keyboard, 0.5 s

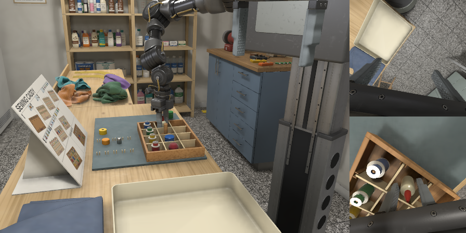R -47 460 1189, 0 100 0, 48 0 88, 38. L 144 59 457, 0 100 0, 60 0 -80, 110. Base. Camera 505, 0 34 94, 100 -1 0

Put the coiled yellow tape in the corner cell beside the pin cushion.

R> a11 r61 s2
